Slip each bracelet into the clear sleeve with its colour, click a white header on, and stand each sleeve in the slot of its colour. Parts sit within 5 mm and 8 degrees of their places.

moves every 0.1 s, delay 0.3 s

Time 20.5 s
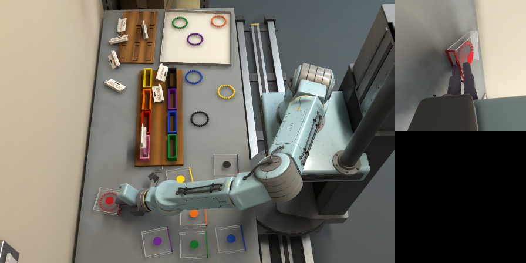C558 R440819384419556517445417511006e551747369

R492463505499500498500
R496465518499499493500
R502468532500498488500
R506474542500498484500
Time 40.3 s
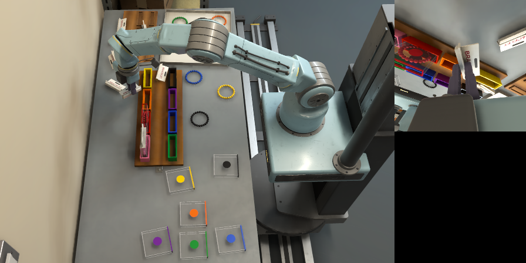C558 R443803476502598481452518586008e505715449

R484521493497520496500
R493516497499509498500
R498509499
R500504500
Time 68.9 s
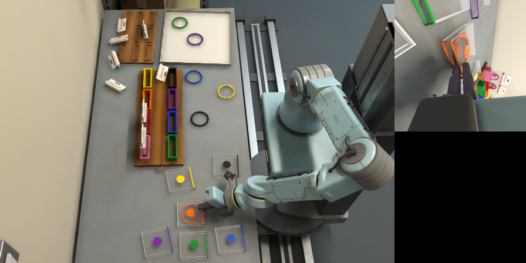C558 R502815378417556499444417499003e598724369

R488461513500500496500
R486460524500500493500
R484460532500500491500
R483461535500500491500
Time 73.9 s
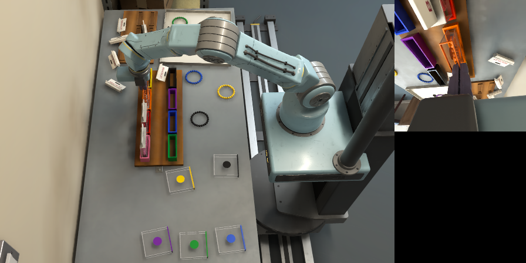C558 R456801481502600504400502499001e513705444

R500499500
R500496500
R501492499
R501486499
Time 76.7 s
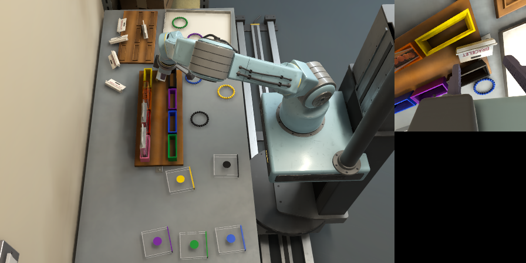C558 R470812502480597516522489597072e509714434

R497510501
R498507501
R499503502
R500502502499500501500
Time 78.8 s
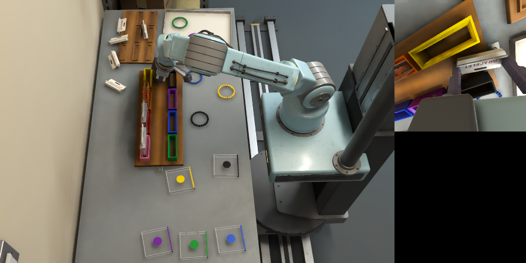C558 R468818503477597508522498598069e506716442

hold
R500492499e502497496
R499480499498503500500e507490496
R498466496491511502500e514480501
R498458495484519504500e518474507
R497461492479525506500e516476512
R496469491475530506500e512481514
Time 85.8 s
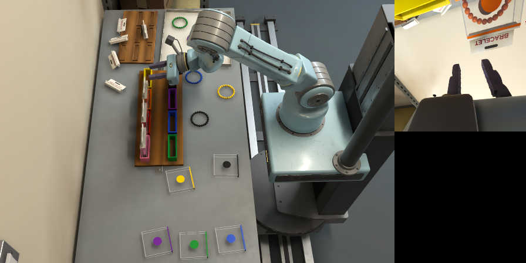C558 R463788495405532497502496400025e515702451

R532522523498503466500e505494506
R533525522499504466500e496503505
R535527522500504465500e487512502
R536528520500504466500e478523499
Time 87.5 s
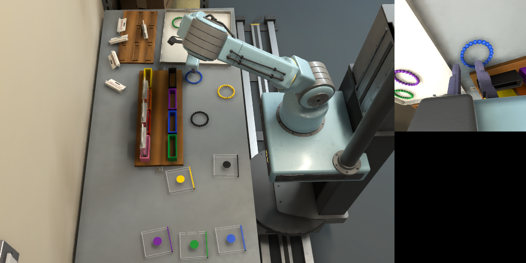C558 R500816517500600500482500402025e505713453

R501508500
hold
R500500500
R499500500500500500475
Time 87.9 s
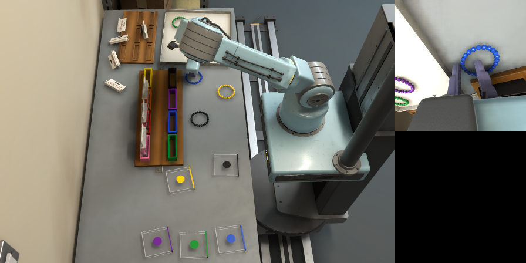C558 R500821517500600500482500402025e503717455

hold
hold
hold
hold
hold
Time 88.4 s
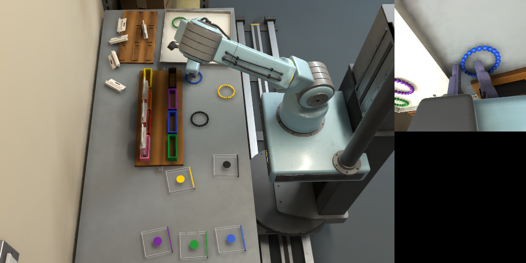C558 R500822517500600500482500402025e503717455

hold
hold
hold
hold
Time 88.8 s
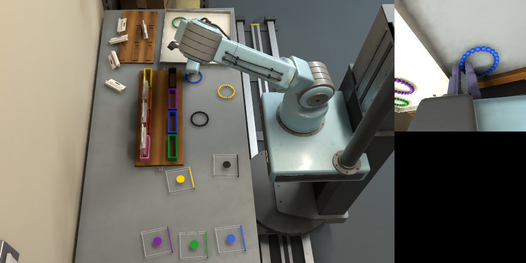C558 R500822517500600500482500402008e503717455

hold
hold
Re503495504
Re509485514
R501500500e514478522
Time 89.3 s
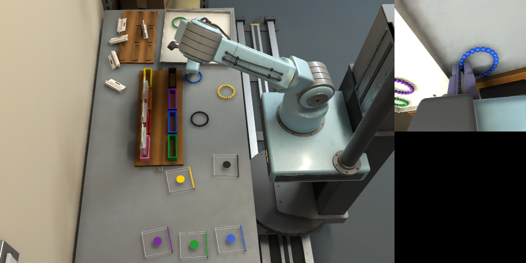C558 R500822517500600500482500402007e503717455

Re516478525
Re516480525
Re515483524
Re514485524
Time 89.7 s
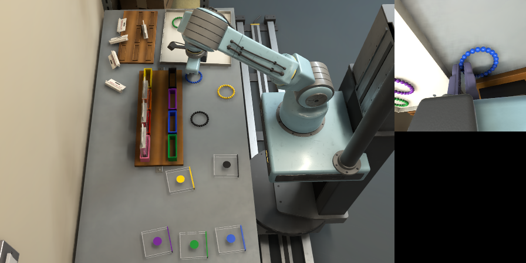C558 R500821517500600500483500402007e508709463

Re514487523
Re514489522
R500500500500500499500e513491521
Re512492520
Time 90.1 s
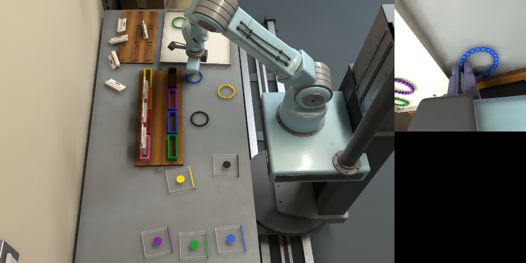C558 R500821517500600500483500402007e514703473

Re511493519
Re511495517
hold
hold
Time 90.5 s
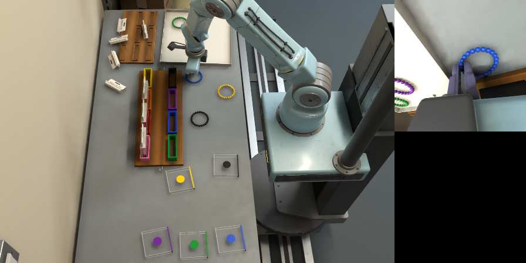C558 R500821517501600500483500402007e520699482

hold
hold
R497491498500499500500
R493481493500496500500
R489477478500486500500
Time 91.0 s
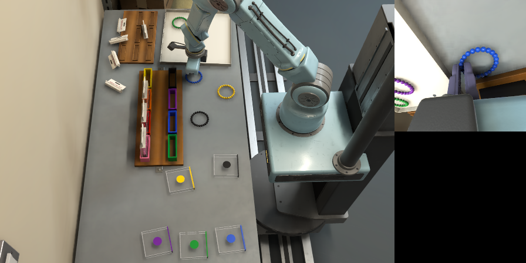C558 R500821517501600500483500402007e521699484

R486478462500474500500
R490481451500464500500
R498484447500459500500
R503487445499456500500
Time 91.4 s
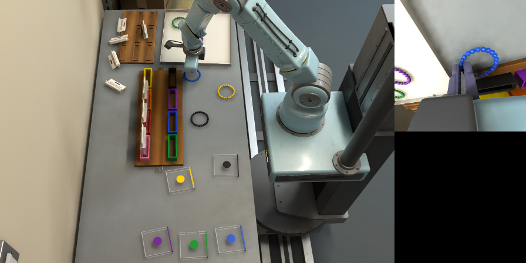C558 R496814511501600500498500400007e525693475

R506490444499454500500e519485485
R509492445500454500500e518487486
R511492446500455500500
R512493446500454499500
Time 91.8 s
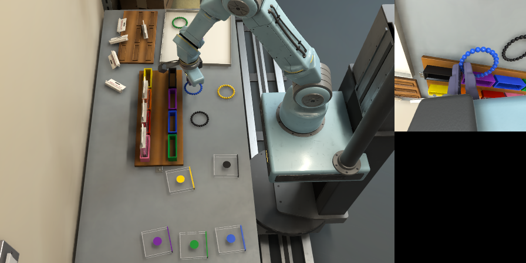C558 R495807488500600500557500418007e533686466

R512495447500454499500
R513496447499454500500
R515496448499454500500
R516496449500454500500
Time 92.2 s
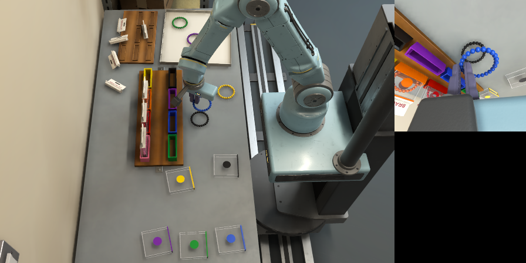C558 R500804464500600501597500474007e540681458

R517497448500454500500
R517498448500454500500
R517498449500455500500
R518499448500454500500
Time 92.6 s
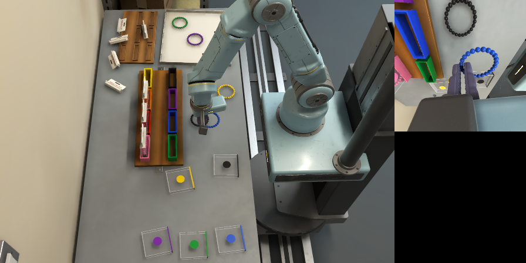C558 R506802441500600500590500543007e544679451

R520500449500454500500
R521501450500454500500e496505485
R521501450500454500500e493506484
R521502450500455499500e493508481
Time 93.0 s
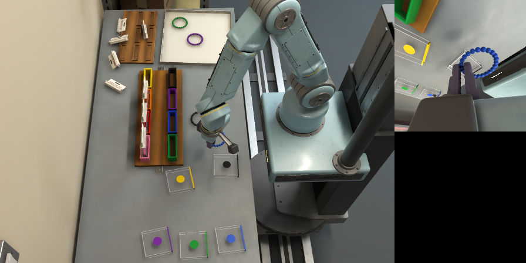C558 R513801418500600500541500591007e546680443

R523503450500455499500
R524504452499455500500
R525505452499454500500
R527507452500454500500
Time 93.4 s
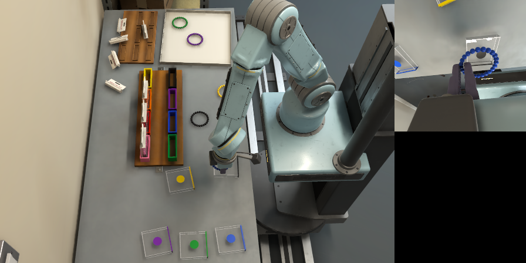C558 R522802396500600501473499596007e543683435

R528509453500454500500
R531512456500455500500
R533514459500458500500
R535518467500464500500
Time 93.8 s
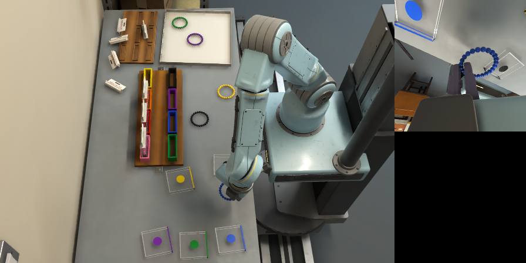C558 R533805375500600500417500556007e539690422

R533521478499472500500
R525518489499483500500
R517513497500492500500
R509507500
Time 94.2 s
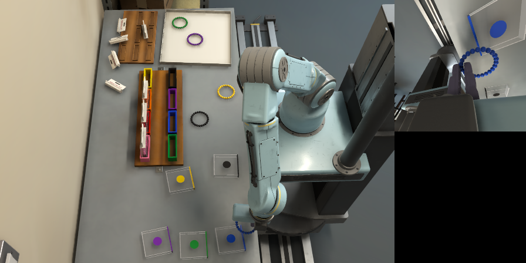C558 R548812359500600500400500500007e539698408

hold
hold
hold
R494507501500499500500
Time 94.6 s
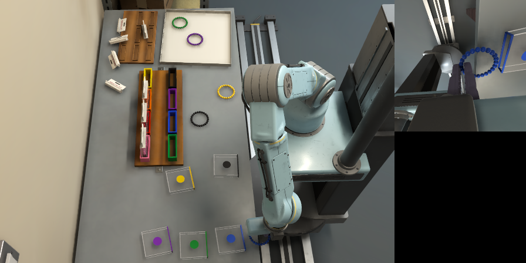C558 R554817357500600500401500488007e541700404

R488513501500498500500
R484510499
R483503498
R482501498e487505506
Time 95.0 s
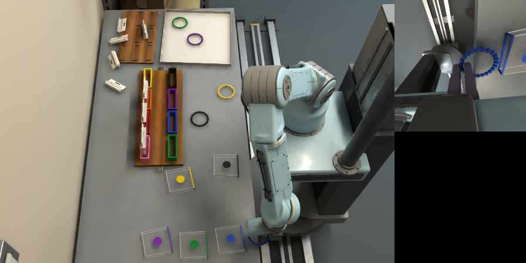C558 R552820357500600500401500487007e539702403

R482501498
R484500498
R488500499500500500510
R493500499500500500506
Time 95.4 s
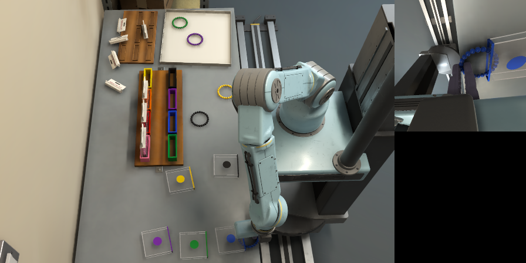C558 R544820356500600500401500486007e534705405

hold
R500500500
hold
hold
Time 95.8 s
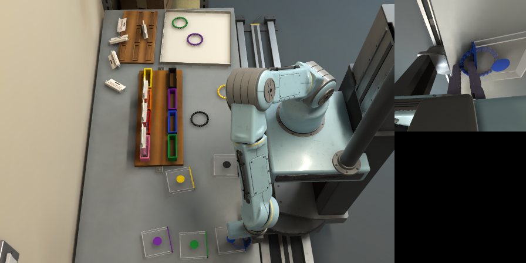C558 R541820356500600500401500486013e532706406

hold
R501499500499500507500
R502498500498500513500
R503497499498501514500
R501497500498501513500
R501497500498501513500
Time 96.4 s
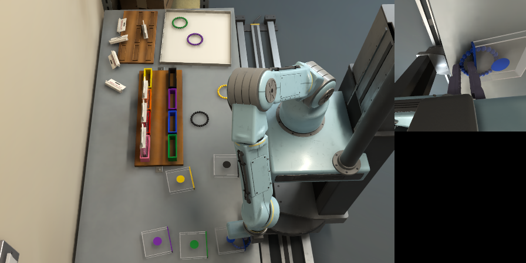C558 R541820356493600499401493486013e539703403

R503497499498501513500
R502497499498501512500
R501497500499500510533
R500498500499500506500
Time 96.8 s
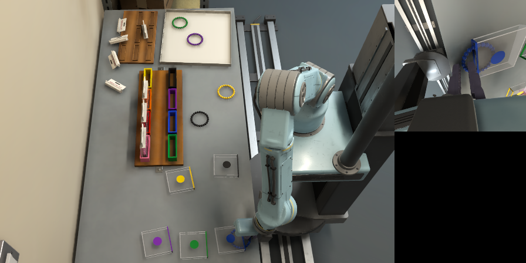C558 R541819356474596497404474488013e553699397

R500500500
hold
hold
hold
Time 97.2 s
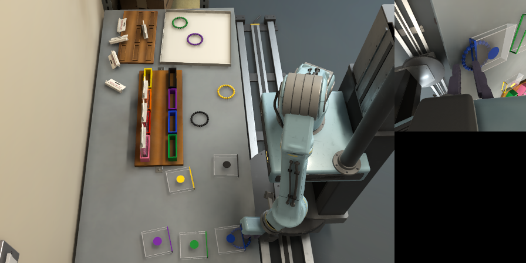C558 R542818356463593495408462490033e560698395

hold
R498504500
R496507500
R491506499501500500500
R486502498
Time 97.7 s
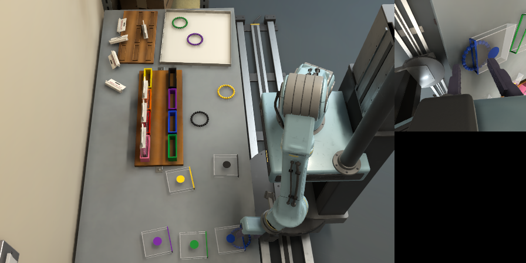C558 R542819356463593495408462490046e559698394

R483500498
R483501498499500502500
R490500499499500509500
R497499500498500516500
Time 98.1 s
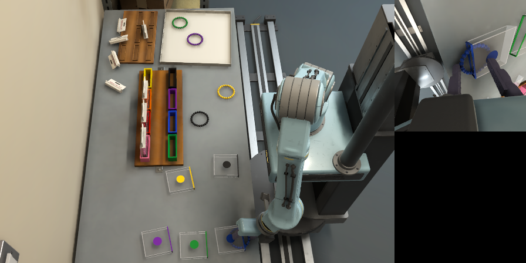C558 R537820356463593496408463489046e556700394

R501498499497500521500e531507480
R500498499497500524472
R500498500497500524500
R502498499497500522500
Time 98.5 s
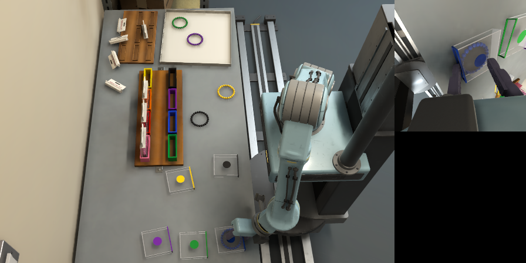C558 R534820355448585494415448490046e565702388

R501498500498500517500
R501499500499500512500
R500499500499500506500
R500500500
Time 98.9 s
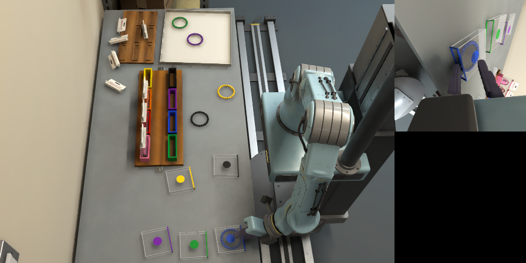C558 R534819355423563491437423493018e577709379

hold
hold
R497500499
R494500499
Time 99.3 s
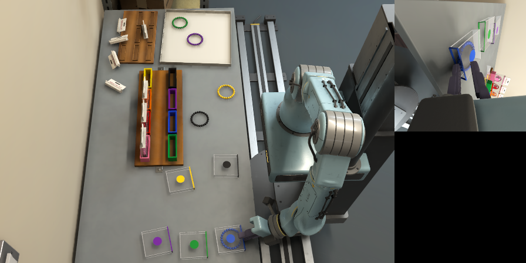C558 R534819355418557490443418493018e579710378

R494501499
R497501500
R499501500
hold
